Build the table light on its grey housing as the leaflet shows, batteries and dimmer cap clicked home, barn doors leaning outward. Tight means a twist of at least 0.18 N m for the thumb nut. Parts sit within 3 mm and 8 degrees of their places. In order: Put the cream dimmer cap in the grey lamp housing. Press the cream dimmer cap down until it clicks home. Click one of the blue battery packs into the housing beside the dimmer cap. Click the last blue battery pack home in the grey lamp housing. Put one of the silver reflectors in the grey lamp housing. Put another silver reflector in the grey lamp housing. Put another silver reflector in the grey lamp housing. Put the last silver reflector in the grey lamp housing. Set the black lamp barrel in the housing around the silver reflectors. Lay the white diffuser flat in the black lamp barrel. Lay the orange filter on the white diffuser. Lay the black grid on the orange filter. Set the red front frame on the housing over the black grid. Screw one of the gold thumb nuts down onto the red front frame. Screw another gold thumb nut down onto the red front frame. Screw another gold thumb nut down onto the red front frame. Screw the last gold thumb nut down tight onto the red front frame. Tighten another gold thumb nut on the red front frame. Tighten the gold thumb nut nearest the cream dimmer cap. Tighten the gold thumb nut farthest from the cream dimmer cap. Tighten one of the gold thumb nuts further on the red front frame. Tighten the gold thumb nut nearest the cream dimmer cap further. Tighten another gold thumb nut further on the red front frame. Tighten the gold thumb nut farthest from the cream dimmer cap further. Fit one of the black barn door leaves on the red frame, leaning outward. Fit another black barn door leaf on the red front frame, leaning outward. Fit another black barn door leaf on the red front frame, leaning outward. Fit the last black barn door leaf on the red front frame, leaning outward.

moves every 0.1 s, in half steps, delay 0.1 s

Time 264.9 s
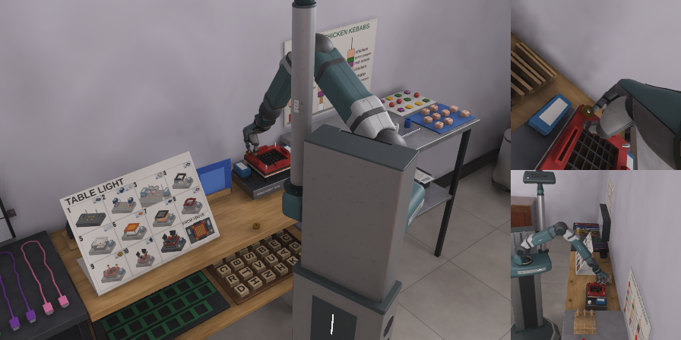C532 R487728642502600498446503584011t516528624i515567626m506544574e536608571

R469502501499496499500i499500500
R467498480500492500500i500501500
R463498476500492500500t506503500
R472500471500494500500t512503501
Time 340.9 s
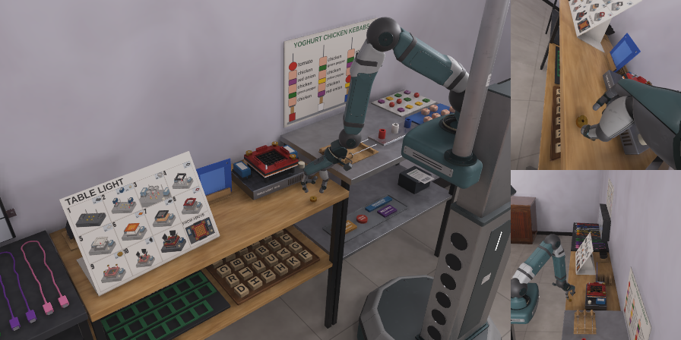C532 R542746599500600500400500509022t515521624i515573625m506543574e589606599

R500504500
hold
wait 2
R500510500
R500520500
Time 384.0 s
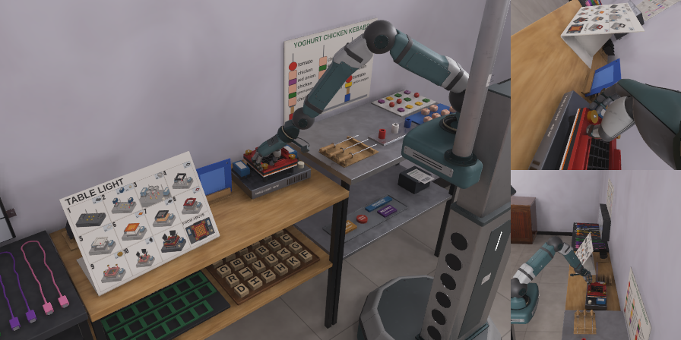C532 R500729616490595530403497476025t508528624i524568625m507569625e587609603

Rt507504501i500501500m500502500
R500500500496504498500t503504500i500501500
R499498502486516496500t501501500
R497498501477526497500t502508498i500494499m500496499
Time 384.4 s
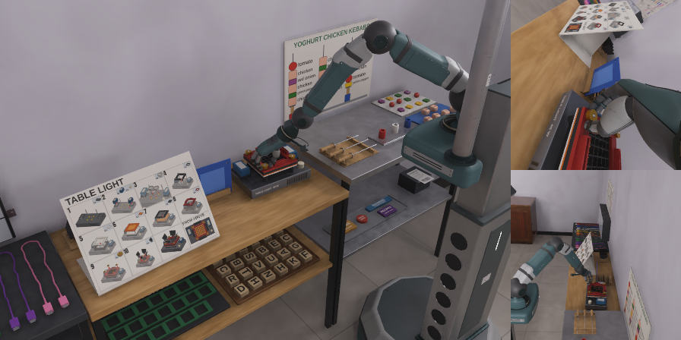C532 R500729616491595528402497479023t514531624i524568625m507571625e587610603

R497498501475530498500t503519493i499489497m499490497
R499498502475532498500t504529487i498485495m499486494
R498498504476532500500m499489496
R498498504475532502500t503521492i498489497m500490497
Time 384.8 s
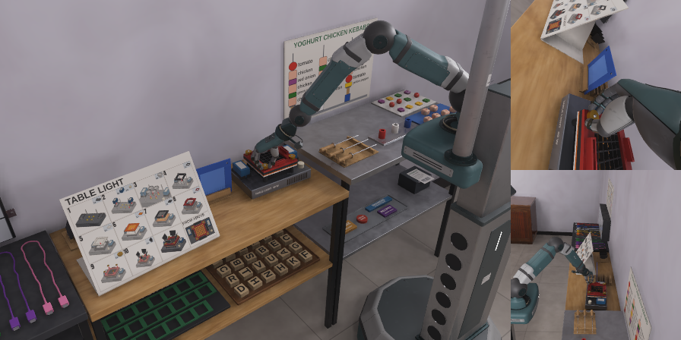C532 R500729615497599512400497501015t515535623i524563624m506567624e587610604

R498498504477532503500t503520492i499490497
R499498506476532505500t504523491i499489497m500488496
R500500504478532506500t506526489i498489496m499487495
R500500504477532507500
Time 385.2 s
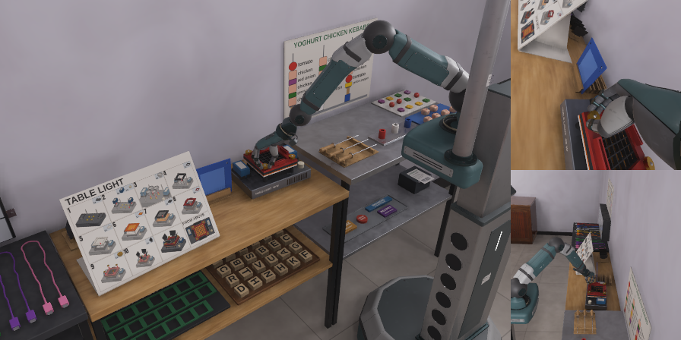C532 R499728615495600495403497524014t512535623i524561624m507568624e587610605

R500500504476532509500t508526489m499486495
R502500505476530509500t509526489
R501500507478530510500
R501502507481524509500t512526489i499492497m499484494
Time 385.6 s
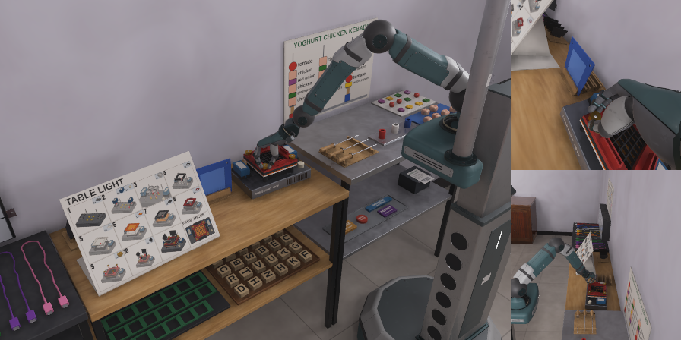C532 R499728615486597481411497545014t509535623i523560624m507569625e587610605

R502502505489516506500
R500502504494508504500
Rt514526489
hold
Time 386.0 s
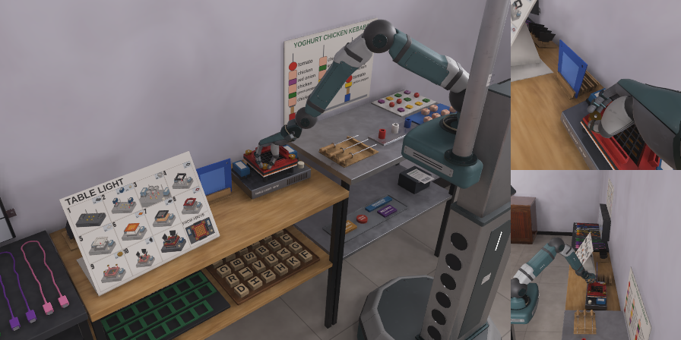C532 R499728615480595475416496554014t508535623i524559624m507569625e587610606

Rt515527488
hold
Rt504523490i499494498m498482493
Rt496513494i498492497m499487495
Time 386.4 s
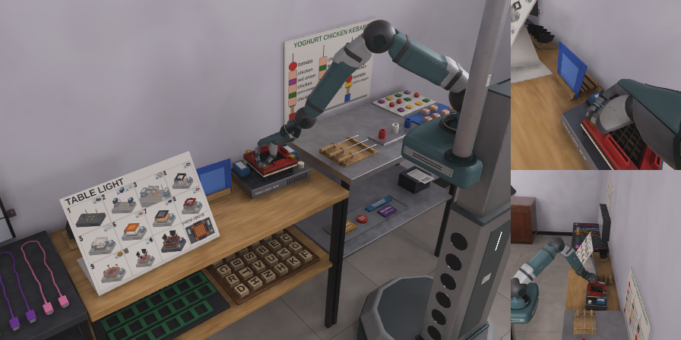C532 R498728615479595475416496554000t523548618i523558623m507566624e587610606

R502498501500500500500i498491497m499487495
Rt496513494i498490497
Rt497514493m499486495
Rt498515493i499490497
Ri499489496
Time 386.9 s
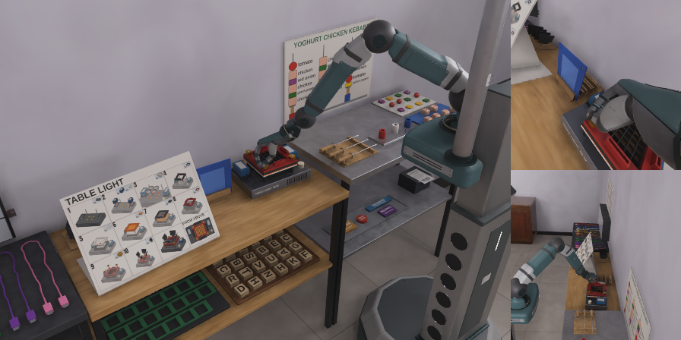C532 R498727615479594475416496554000t521548620i523557624m506564625e587610606

Rt497512494i499491497m500488495
Rt496498500i500500499m500495498
Rt494482503i501510501m500503500
Rt494476504i501513502m500506501
Rt493474505m500506501
Rt493478503
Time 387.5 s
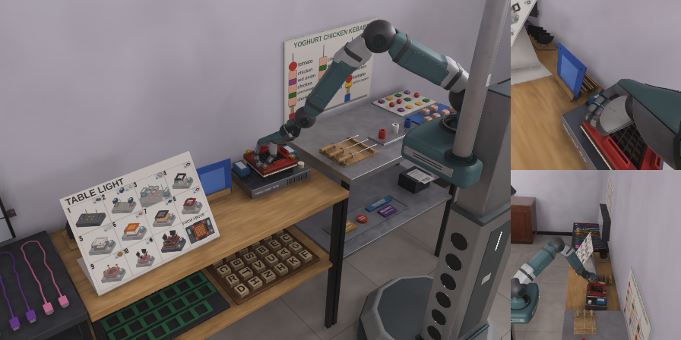C532 R498727615479594475416496554013t519538621i524565625m507567625e587610606

Rt498493501i500501500m500501500
Rt500502500
R502502501503496499500t501505500
R504504502508490497500
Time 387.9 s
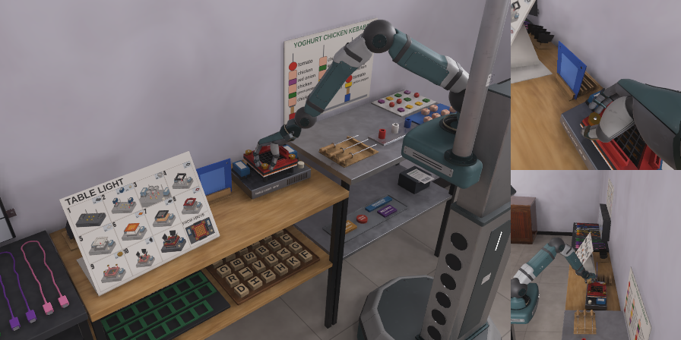C532 R498728615479595475416496554035t514520625i524570626m507570626e587610606

R504504500518480495500
R503502497527468494500
R502500495534460493500t501500500
R502500495538454493500
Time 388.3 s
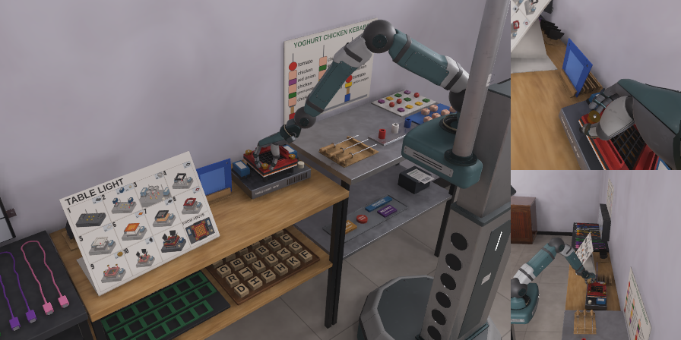C532 R499729615486598487408492538031t514524625i524570626m507570626e587610605

R502500495540452494500
R502500495540452494500
R502500495540454494500
R502500495537456495500
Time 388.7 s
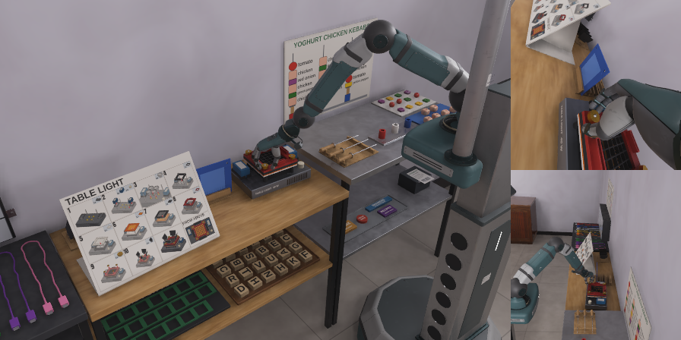C532 R500729615492599512400491502031t516523625i524570626m507570626e587609603

R502500496530462496500
R501500498521474496500t495501500m500499500
R500500500512486499500
R499500502504494500500t491501499
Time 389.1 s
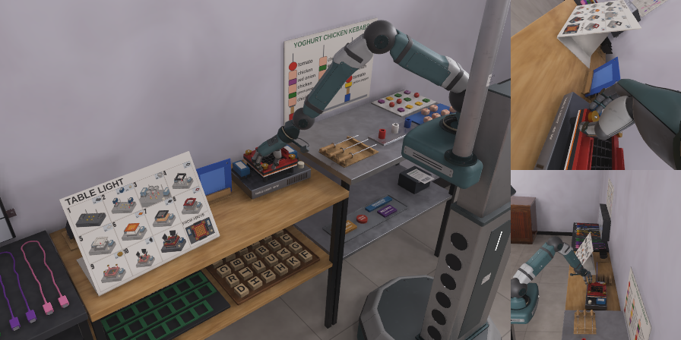C532 R500729615490595528402496478032t521523625i524570626m507571626e587609602

R499500502t489501499m500498499
Rt488501499
Rt487501499
Rt486502499
Rt485502499
Rt484502498m499498499
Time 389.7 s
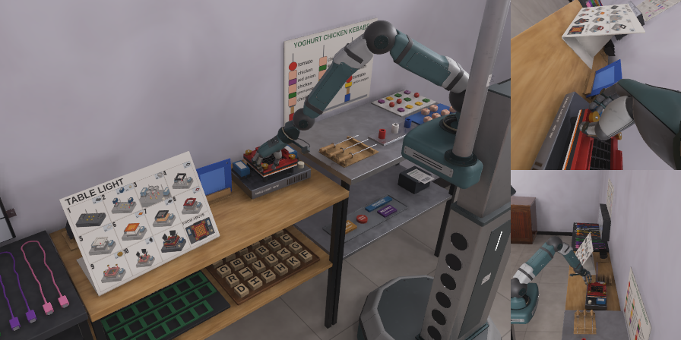C532 R501729614490595530403497476031t520524624i524570626m506571625e587609602

Rt483502498
R496498509t492505500i500494500m500499500
R492496514502500501500t495504500m501500500
R491496516t495505500i500493500
Rt492506500i500493500
R494500508494508499500i499498499
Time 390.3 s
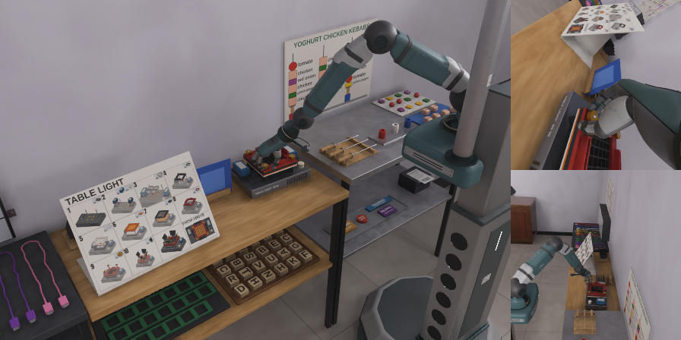C532 R500728615490595530403497476029t525524625i525565626m507571625e587609603

R494500508483520499500t490508499
R494500508477528498500t490510499
R494498508477530498500
R495498507476532500500t493511498
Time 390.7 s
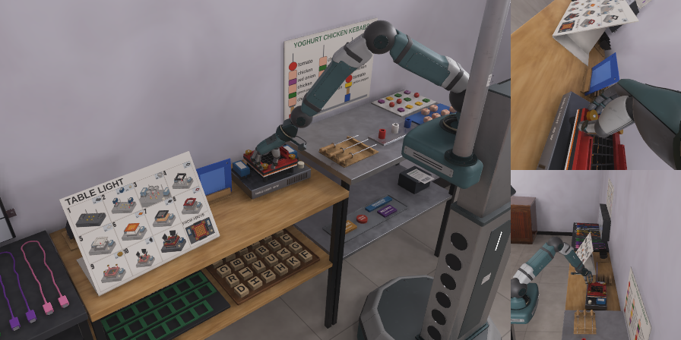C532 R500728616495598521401497488029t522524626i524565626m507571625e587610603

R496498505475532502500t494513498i500499500
R496498505475532502500
R498500504475532502500t499502499i500499500
R499500502476532505500t501512496i499493498m499494499
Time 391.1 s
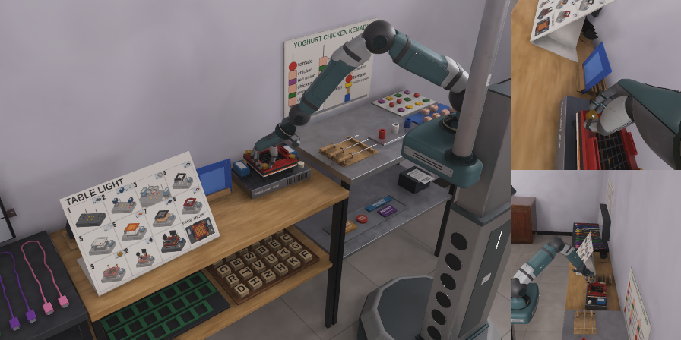C532 R499728616497600503401497514021t515532625i524565626m507571625e587610605

R497500501475532507500t503523491i498487496m499489497
R499500502476532509500t505531487i497485495m499486495
R499500502476532509500t507530487
R498500504476530509500t509531487i498486495m500487495
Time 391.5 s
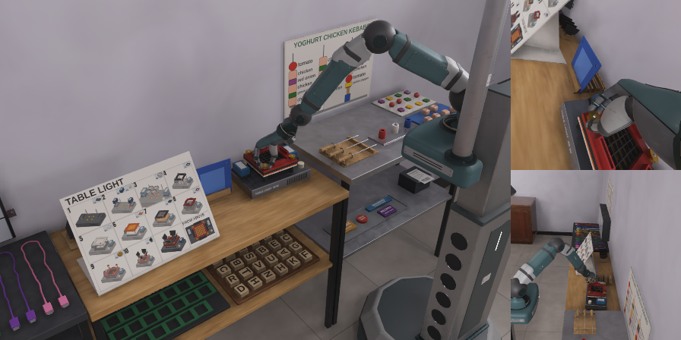C532 R499729615493599489406497534015t512534624i524561625m506568625e587610605

R498500504477530512500
R498500504482524512500t512530487
R497500503490514507500t513531486i497488495
hold
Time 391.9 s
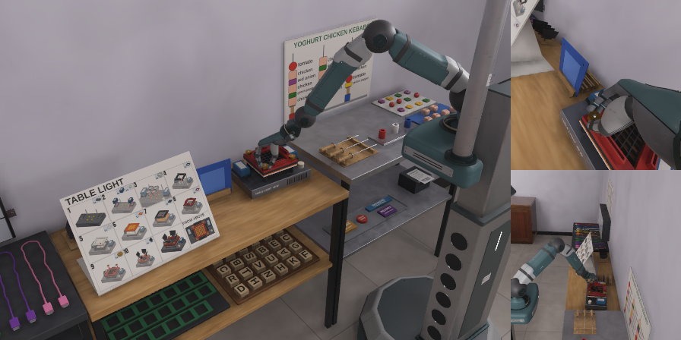C532 R499728615482596476415497552014t510534624i525560625m507568625e587610606

hold
R496500500499502502500t515531486i497487495
hold
hold
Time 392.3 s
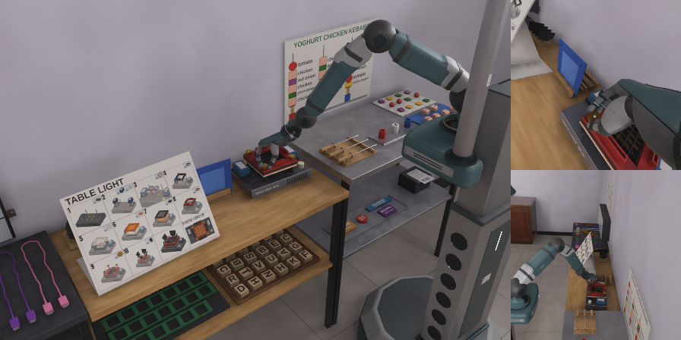C532 R499728615481595475416497553014t510534624i525560625m507568625e587610606

hold
R500500500500500500500t516531486
hold
Rt516531486i496486494m498485494
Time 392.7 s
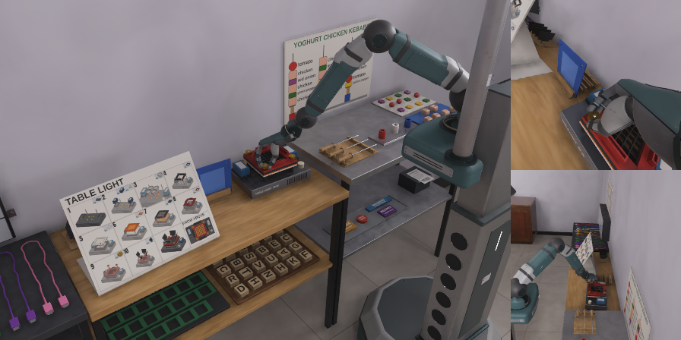C532 R499728615481595476415497553015t512534624i525561625m507568625e587610606

hold
R500500500500500500500
Rt502523489i497486494
Rt493509495i499489496m500489496
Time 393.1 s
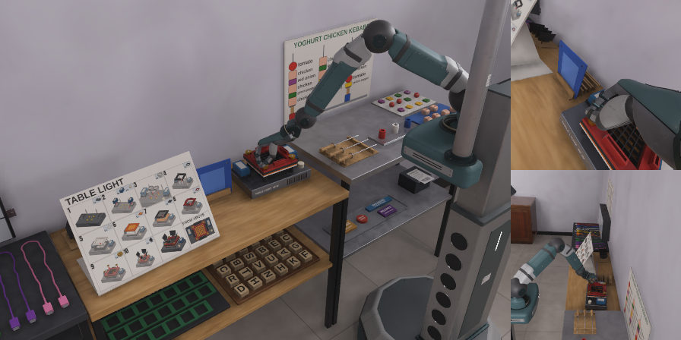C532 R498728616480595476415496553000t527553617i523558624m505564624e587610606

Rt493509494
Rt495507495i499490497
Rt493498498i499495498m500493497
Rt491481504i500505501m501500500
Rt490470506i500513502m501505501
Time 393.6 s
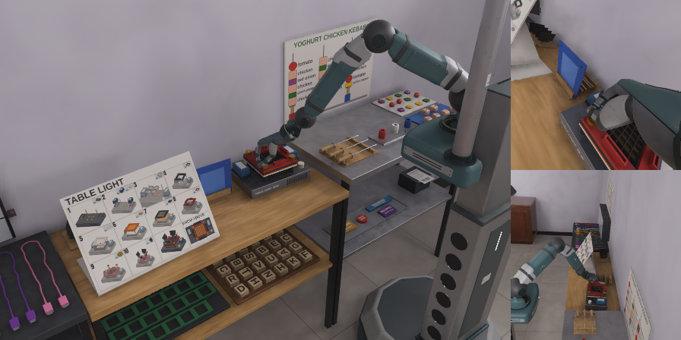C532 R498728616480595476415496553000t525553616i523559625m505565624e587610606

Rt490468508m501505501
Rt491469507m500504501
Rt491471506m500501500
Rt496488502i501500499
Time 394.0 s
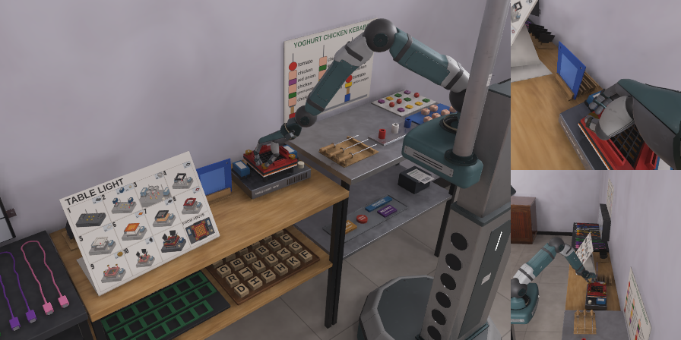C532 R499728616481595476415496553033t515522623i523572627m506570625e587610606

Rt501503500
R498502499503496499500t503508499i500499499
R495502498510490498500t502507500
R495502496519476495500
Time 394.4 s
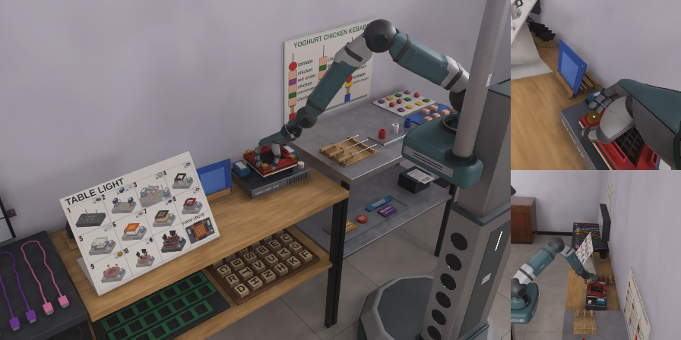C532 R499728616481595477415496552036t514519624i524571626m507569625e587610606

R497502497531464494500t500503501i500499500
R500500496538456493500
R502498495538454493500
R502498495540452494500
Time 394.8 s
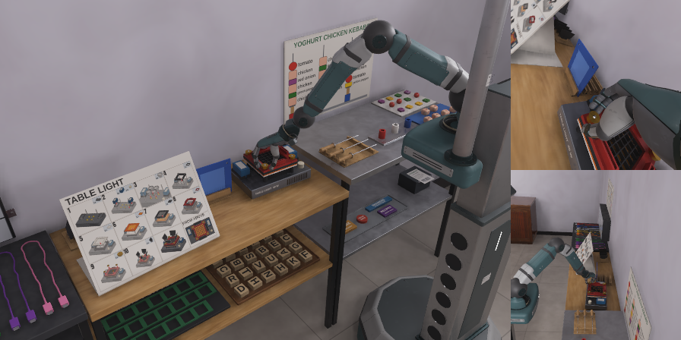C532 R499729616489599496404491525031t515524625i524570625m506570625e587610605

R502500496540452494500
R502502496538454493500
R501502498536458494500
R500500500526470496500t494501499
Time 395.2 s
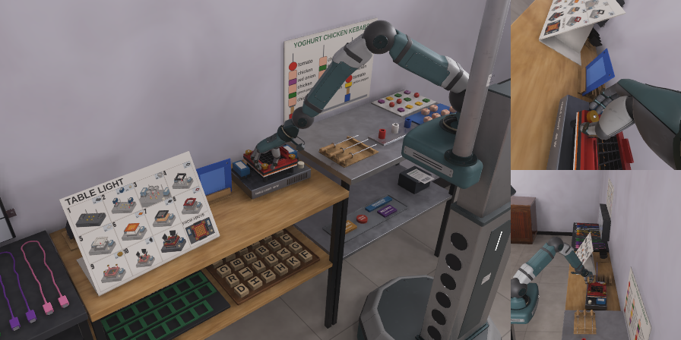C532 R500729615492597521401494489031t521523625i524570625m506570625e587610603

R499500502516482498500t491501499
R499500502509490500500t488501499
Rt486501499
Rt484501499
